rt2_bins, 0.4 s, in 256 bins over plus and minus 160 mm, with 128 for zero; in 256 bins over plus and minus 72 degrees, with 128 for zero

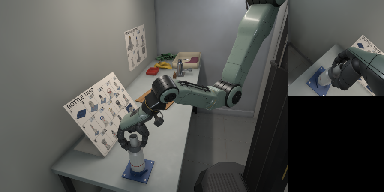R 605 284 144, 1 0 -100, 99 -12 1, 40, tips 11 27 148, 33 84 150, 8 88 150, -13 52 67. Base. Camera 487 778 617, 11 -88 -47, -99 -7 -10

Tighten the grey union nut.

0 127 130 129 128 128 128 167 113 100 136 131 141 131 129 145 134 128 128 128 128 128 128
